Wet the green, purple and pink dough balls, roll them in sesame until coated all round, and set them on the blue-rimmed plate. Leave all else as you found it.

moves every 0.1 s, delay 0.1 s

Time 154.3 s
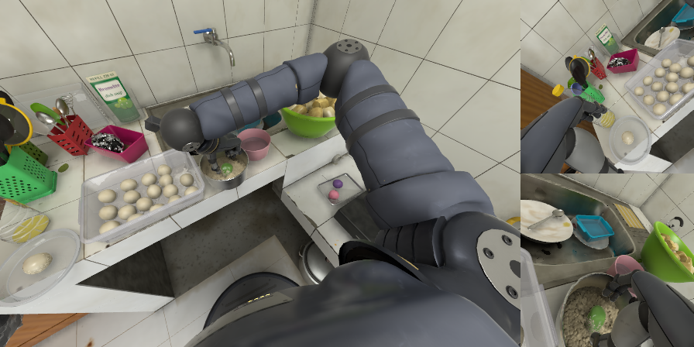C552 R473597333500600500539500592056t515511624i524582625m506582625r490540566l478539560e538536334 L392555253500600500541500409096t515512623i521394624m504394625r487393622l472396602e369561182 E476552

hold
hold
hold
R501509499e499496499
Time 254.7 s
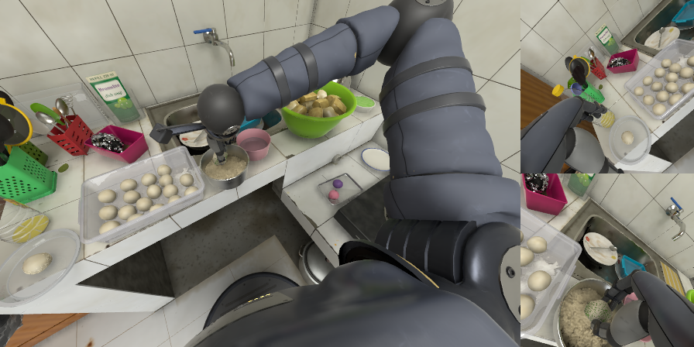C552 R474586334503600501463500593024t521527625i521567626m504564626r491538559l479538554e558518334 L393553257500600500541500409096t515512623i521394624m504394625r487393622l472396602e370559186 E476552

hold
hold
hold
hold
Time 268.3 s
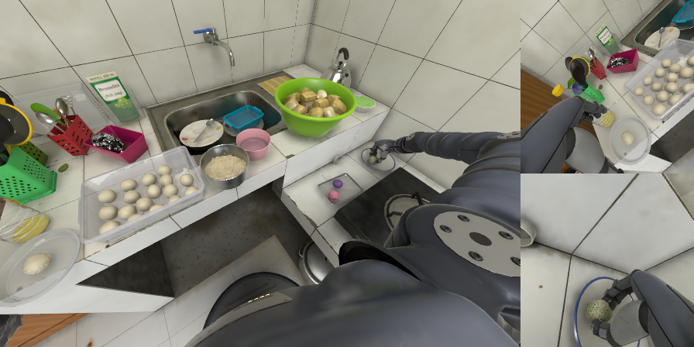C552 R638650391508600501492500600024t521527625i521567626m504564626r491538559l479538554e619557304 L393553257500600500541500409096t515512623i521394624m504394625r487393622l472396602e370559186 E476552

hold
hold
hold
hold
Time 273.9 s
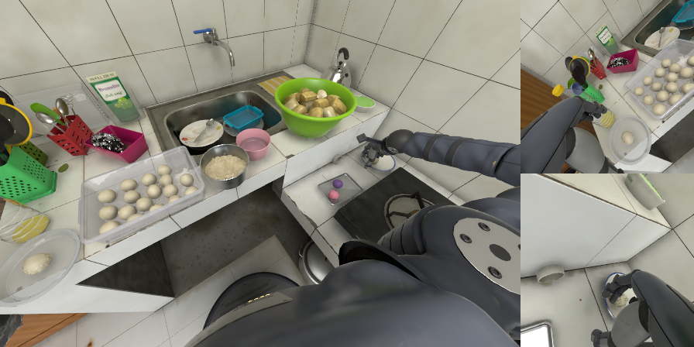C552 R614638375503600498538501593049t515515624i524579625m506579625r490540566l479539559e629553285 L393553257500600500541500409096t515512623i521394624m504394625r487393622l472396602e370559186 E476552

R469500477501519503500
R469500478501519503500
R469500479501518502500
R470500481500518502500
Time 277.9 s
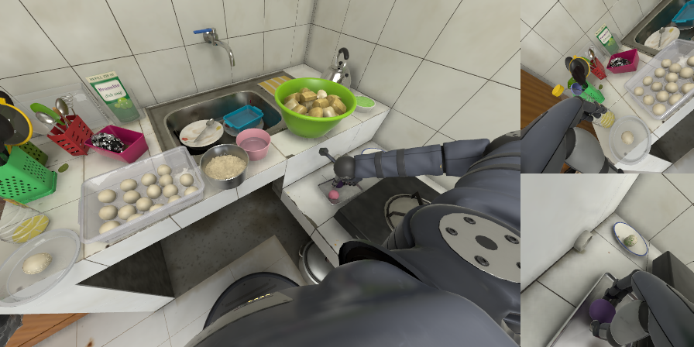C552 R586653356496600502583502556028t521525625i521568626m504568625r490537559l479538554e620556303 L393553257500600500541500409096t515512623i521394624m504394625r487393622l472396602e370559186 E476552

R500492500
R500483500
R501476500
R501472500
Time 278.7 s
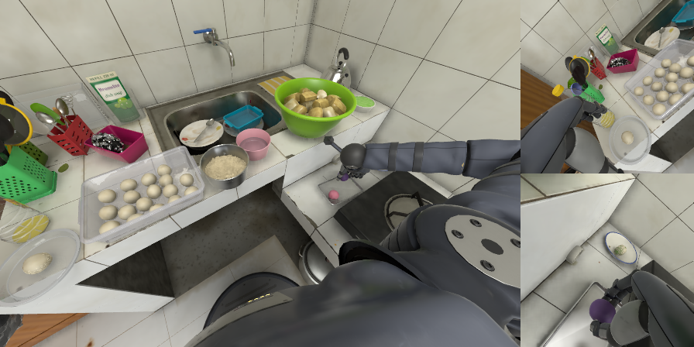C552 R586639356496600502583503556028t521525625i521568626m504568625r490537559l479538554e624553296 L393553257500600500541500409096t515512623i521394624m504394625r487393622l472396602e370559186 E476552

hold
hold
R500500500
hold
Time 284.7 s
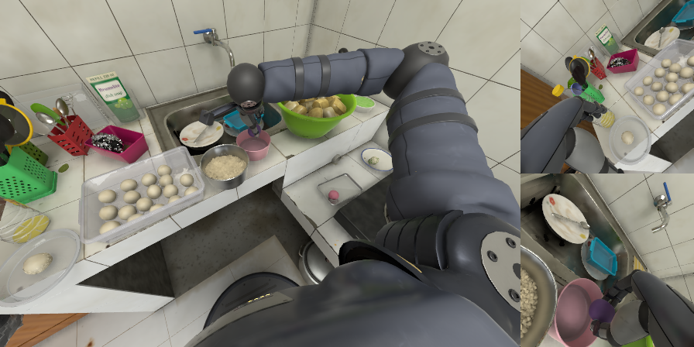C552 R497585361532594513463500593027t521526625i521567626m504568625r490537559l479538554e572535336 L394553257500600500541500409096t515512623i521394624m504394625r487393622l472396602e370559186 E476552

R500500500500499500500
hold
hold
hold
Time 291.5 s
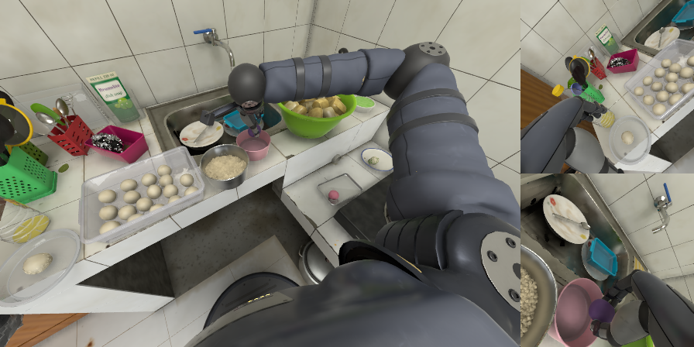C552 R497585362532594513462500592027t521526625i521567626m504568625r490537559l479538554e573535336 L393553257500600500541500409096t515512623i521394624m504394625r487393622l472396602e370559186 E476552

hold
hold
hold
hold
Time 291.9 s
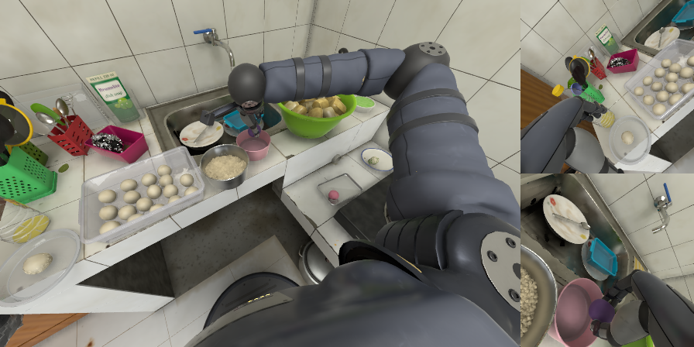C552 R497585362532594513462500592027t521526625i521567626m504568625r490537559l479538554e573535336 L393553257500600500541500409096t515512623i521394624m504394625r487393622l472396602e370559186 E476552

hold
hold
hold
hold
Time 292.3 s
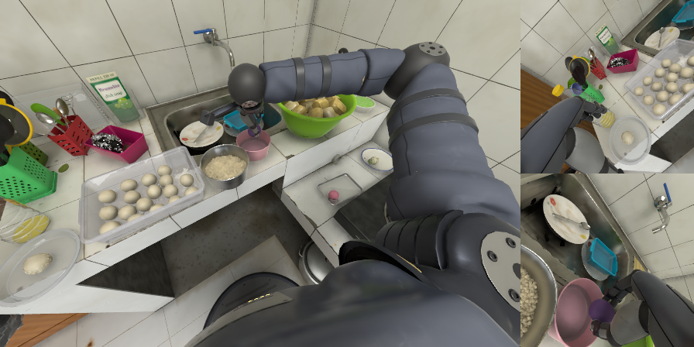C552 R497585362532594513462500592027t521526625i521567626m504568625r490537559l479538554e573535336 L393553257500600500541500409096t515512623i521394624m504394625r487393622l472396602e370559186 E476552

hold
hold
hold
hold
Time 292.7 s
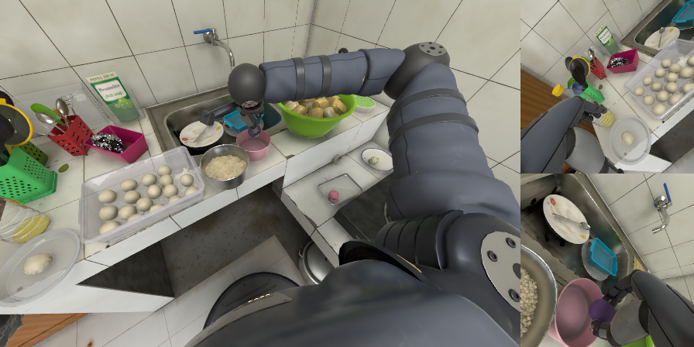C552 R497585362532594513462500592027t521526625i521567626m504568625r490537559l479538554e573535336 L393553257500600500541500409096t515512623i521394624m504394625r487393622l472396602e370559186 E476552

hold
hold
hold
hold
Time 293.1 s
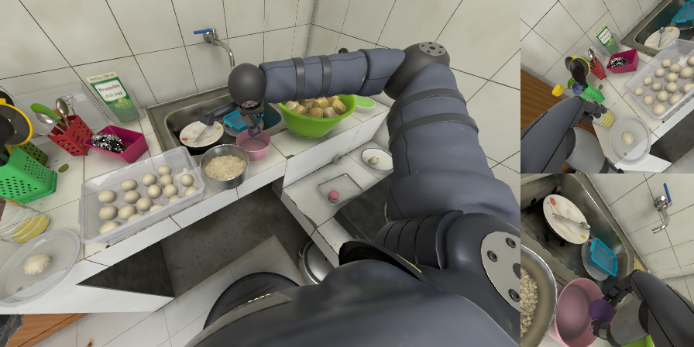C552 R497585362532594513462500592027t521526625i521567626m504568625r490537559l479538554e573535336 L393553257500600500541500409096t515512623i521394624m504394625r487393622l472396602e370559186 E476552

hold
hold
hold
hold
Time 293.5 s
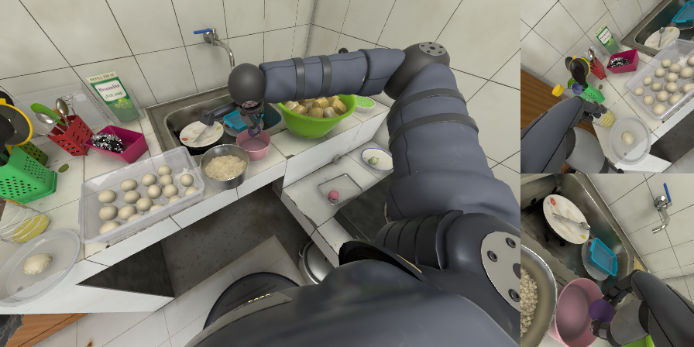C552 R497585362532594513462500592027t521526625i521567626m504568625r490537559l479538554e573535336 L393553257500600500541500409096t515512623i521394624m504394625r487393622l472396602e370559186 E476552

hold
hold
hold
hold
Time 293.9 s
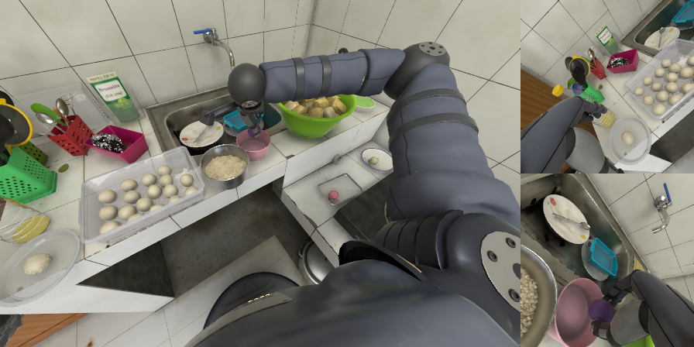C552 R497585362532594513462500592027t521526625i521567626m504568625r490537559l479538554e573535336 L393553257500600500541500409096t515512623i521394624m504394625r487393622l472396602e370559186 E476552

hold
hold
hold
hold
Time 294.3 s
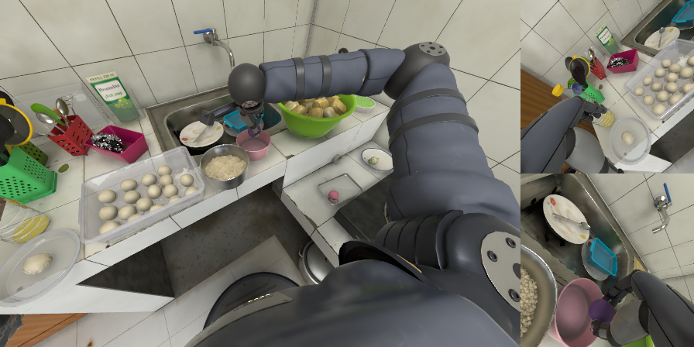C552 R497585362532594513462500592027t521526625i521567626m504568625r490537559l479538554e573535336 L393553257500600500541500409096t515512623i521394624m504394625r487393622l472396602e370559186 E476552

hold
hold
hold
hold
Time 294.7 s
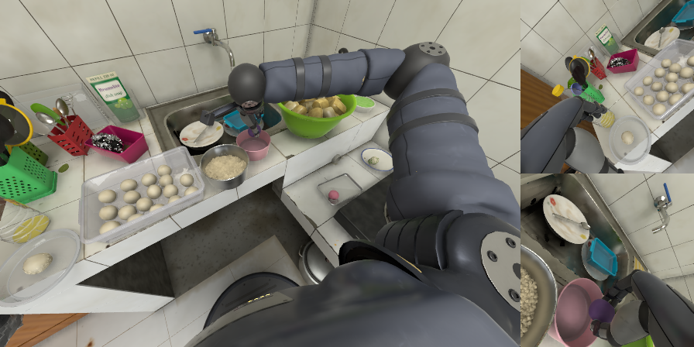C552 R497585362532594513462500592027t521526625i521567626m504568625r490537559l479538554e573535336 L393553257500600500541500409096t515512623i521394624m504394625r487393622l472396602e370559186 E476552

hold
hold
hold
hold
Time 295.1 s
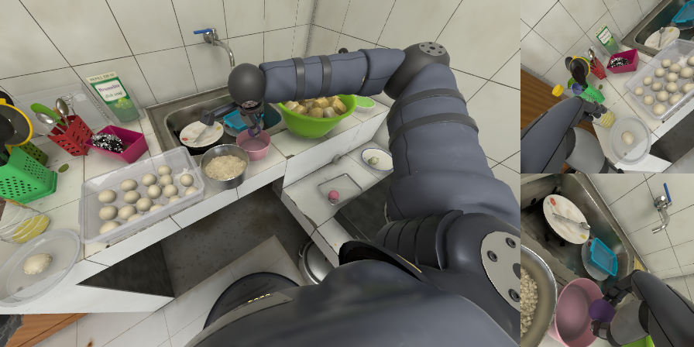C552 R497585362532594513462500592027t521526625i521567626m504568625r490537559l479538554e573535336 L393553257500600500541500409096t515512623i521394624m504394625r487393622l472396602e370559186 E476552

hold
hold
hold
hold
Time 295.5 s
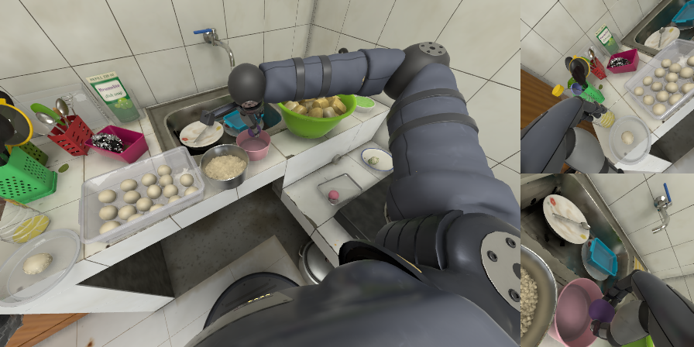C552 R497585362532594513462500592027t521526625i521567626m504568625r490537559l479538554e573535336 L393553257500600500541500409096t515512623i521394624m504394625r487393622l472396602e370559186 E476552

R502512500502500496500
R503524500504500491500
R502530501504500490500
R502531501504500492500
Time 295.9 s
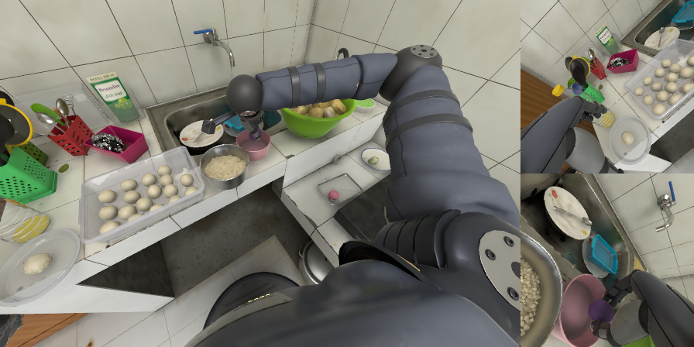C552 R498591362538591516462500592027t521526625i521567626m504568625r490537559l479538554e570537337 L393553257500600500541500409096t515512623i521394624m504394625r487393622l472396602e370559186 E476552

R502528500502500494500e490510504
R502523500501500497500e492506502
R501516500
R500509500500500501500
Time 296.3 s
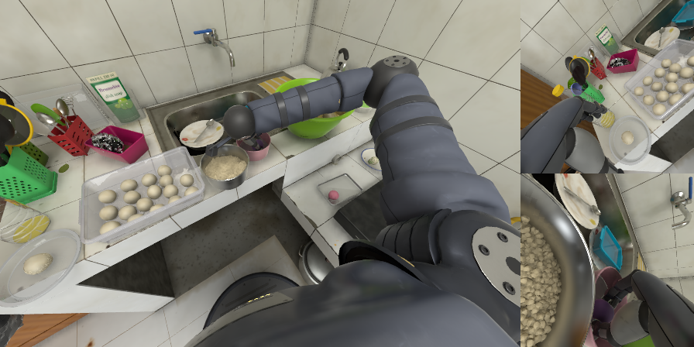C552 R499603362546587519462500593027t521526625i521567626m504568625r490537559l479538554e565541339 L393553257500600500541500409096t515512623i521394624m504394625r487393622l472396602e370560186 E476552

R499502500497500507500
R499498499494500513500
R498497498493500516500
R497498499494500517500
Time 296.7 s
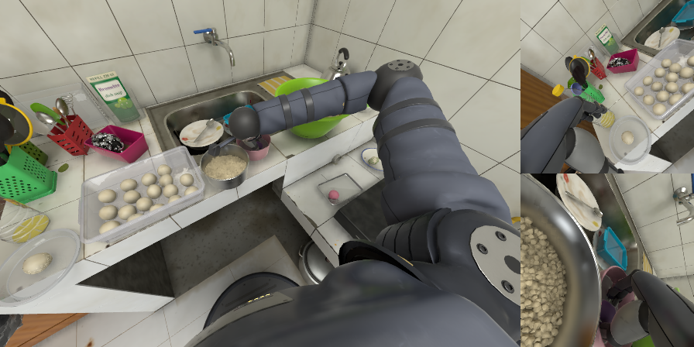C552 R498606358537592515462500593027t520526625i521567626m504568625r490537559l479538554e569544334 L393555253500600500541500409096t515512623i521394624m504394625r487393622l472396602e369561182 E476552

R496499499494500516500
R496499498493500516500
R496499498493500516500
R497500498494500516500
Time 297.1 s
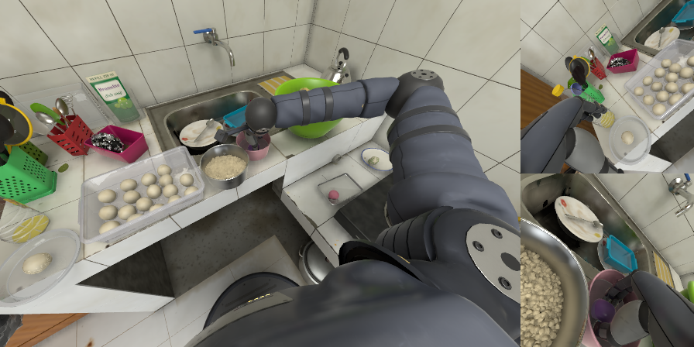C552 R496604361513599505462500593027t521526625i521567626m504568625r490537559l479538554e580546335 L393553257500600500541500409096t515512623i521394624m504394625r487393622l472396602e370559186 E476552

R497500499494500516500e520506491
R497500499494500515500
R499500499496500509500
hold
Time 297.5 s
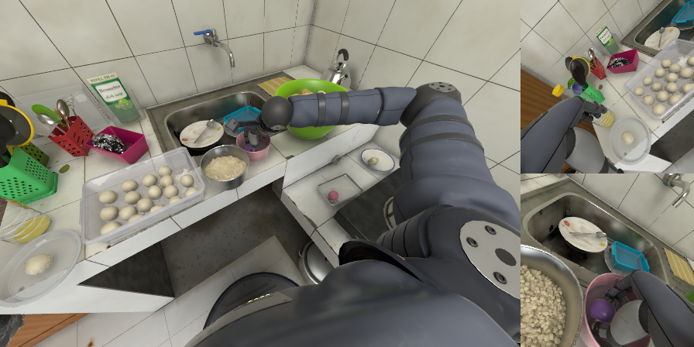C552 R493605360489599496462500593027t521526625i521567626m504568625r490537559l479538554e589550331 L393554257500600500541500409096t515512623i521394624m504394625r487393622l472396602e370560186 E476552

hold
hold
hold
hold
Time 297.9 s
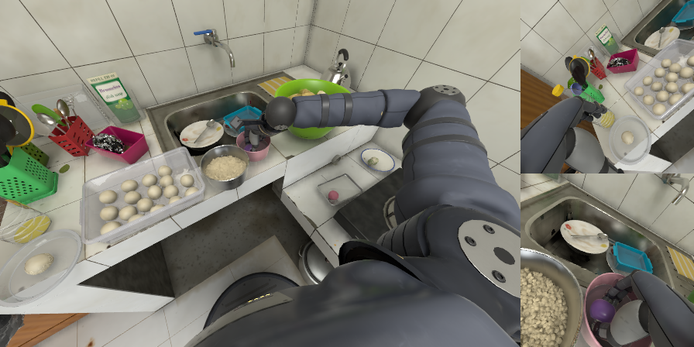C552 R493605360487599495462500593027t521526625i521567626m504568625r490537559l479538554e590551331 L393554257500600500541500409096t515512623i521394624m504394625r487393622l472396602e370561186 E476552

hold
hold
hold
hold
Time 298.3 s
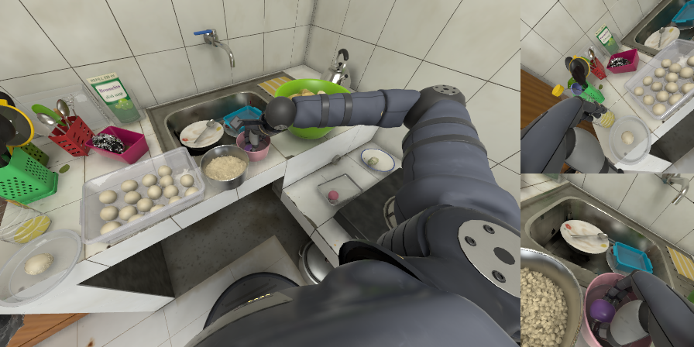C552 R493605360487599495462500593027t521526625i521567626m504568625r490537559l479538554e590551331 L393554257500600500541500409096t515512623i521394624m504394625r487393622l472396602e370561186 E476552

hold
hold
hold
hold
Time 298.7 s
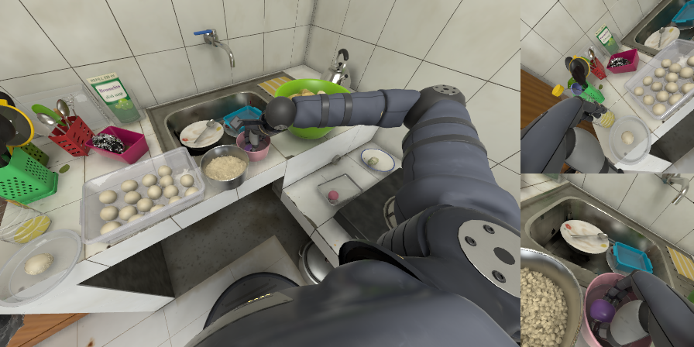C552 R493605360487599495462500593027t521526625i521567626m504568625r490537559l479538554e590551331 L393554257500600500541500409096t515512623i521394624m504394625r487393622l472396602e370561186 E476552

hold
hold
hold
hold
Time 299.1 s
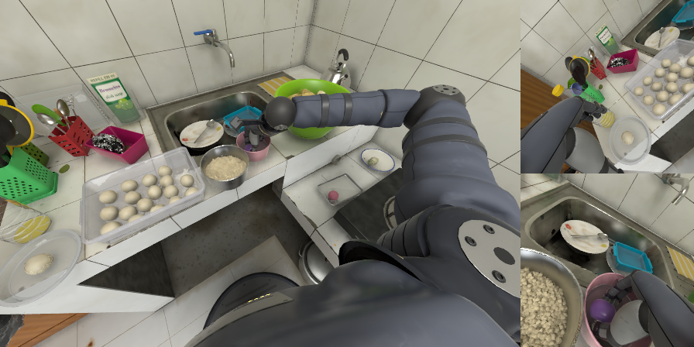C552 R493605360487599495462500593027t521526625i521567626m504568625r490537559l479538554e590551331 L393554257500600500541500409096t515512623i521394624m504394625r487393622l472396602e370561186 E476552

hold
hold
Rt499500499i501500500m500502500
Rt500500499m500505500
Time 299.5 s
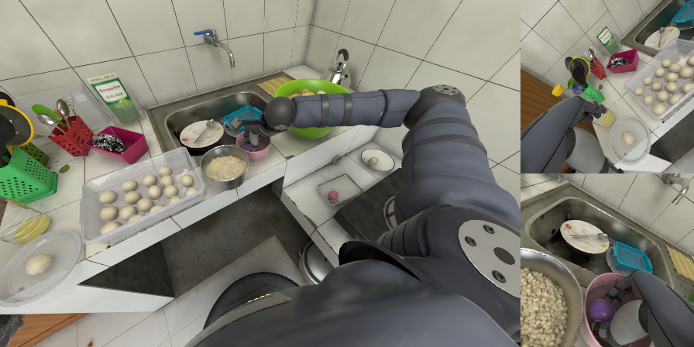C552 R493605360487599495462500593027t521526625i521567626m504568625r490537559l479538554e590551331 L393554257500600500541500409096t515512623i521394624m504394625r487393622l472396602e370561186 E476552

hold
hold
hold
hold
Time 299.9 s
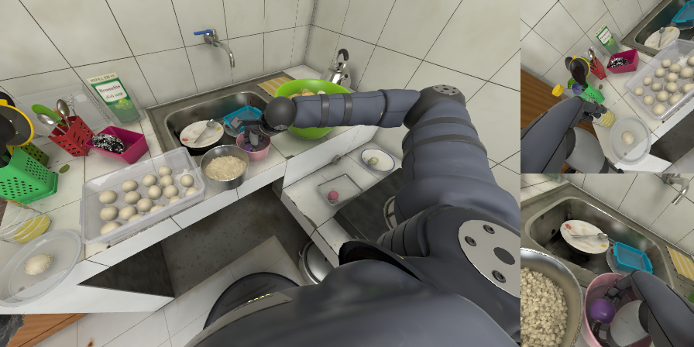C552 R493605360487599495462500593030t520525624i522568626m504572625r490537559l479538554e590551331 L393554257500600500541500409096t515512623i521394624m504394625r487393622l472396602e370561186 E476552

hold
hold
hold
hold
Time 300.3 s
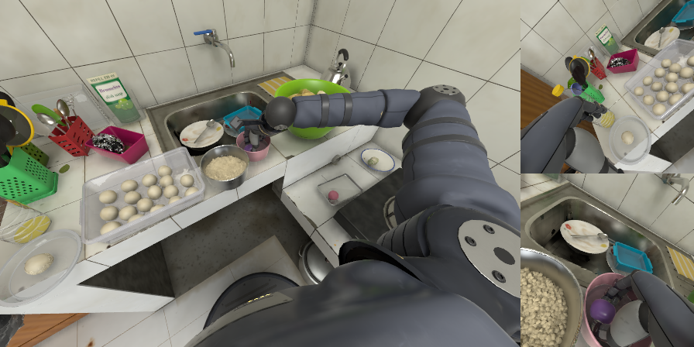C552 R493605360487599495462500593030t520525624i522568626m504573625r490537559l479538554e590551331 L393554257500600500541500409096t515512623i521394624m504394625r487393622l472396602e370561186 E476552

hold
hold
hold
hold
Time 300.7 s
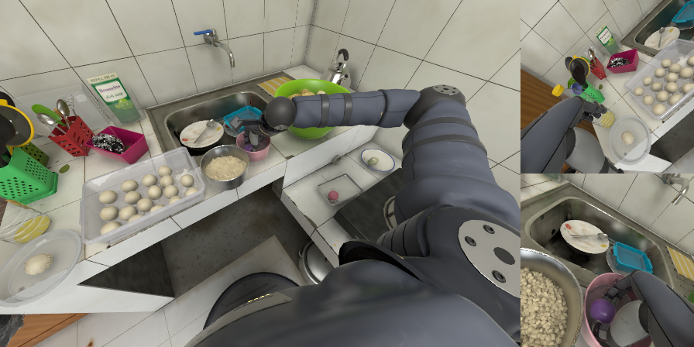C552 R493605360487599495462500593030t520525624i522568626m504573625r490537559l479538554e590551331 L393554257500600500541500409096t515512623i521394624m504394625r487393622l472396602e370561186 E476552

hold
hold
hold
hold
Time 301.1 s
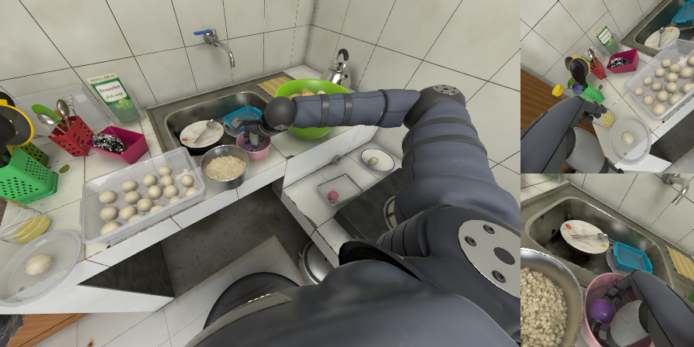C552 R493605360487599495462500593030t520525624i522568626m504573625r490537559l479538554e590551331 L393554257500600500541500409096t515512623i521394624m504394625r487393622l472396602e370561186 E476552

hold
hold
hold
hold
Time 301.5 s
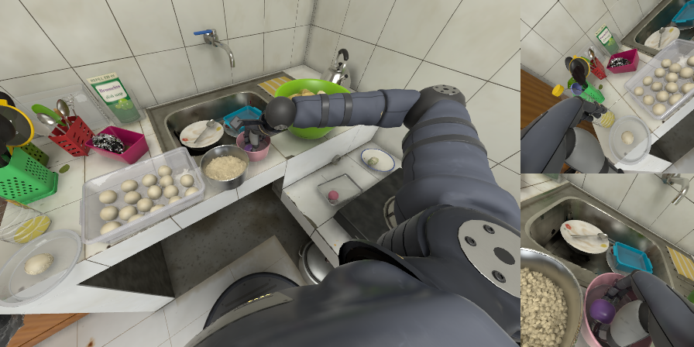C552 R493605360487599495462500593030t520525624i522568626m504573625r490537559l479538554e590551331 L393554257500600500541500409096t515512623i521394624m504394625r487393622l472396602e370561186 E476552

hold
hold
hold
hold
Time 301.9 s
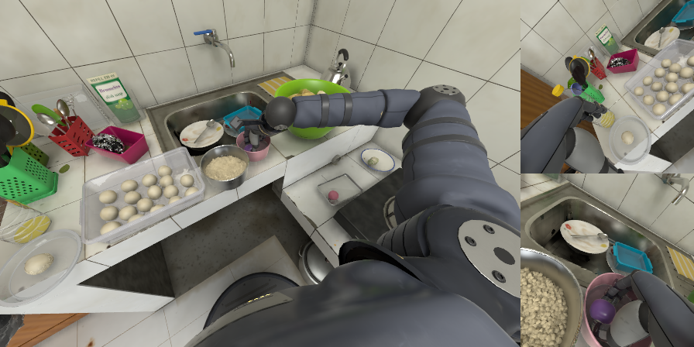C552 R493605360487599495462500593030t520525624i522568626m504573625r490537559l479538554e590551331 L393554257500600500541500409096t515512623i521394624m504394625r487393622l472396602e370561186 E476552

R501498501501500497500
R502495501502500494500
R503495501504500492500
R504497502505500490500
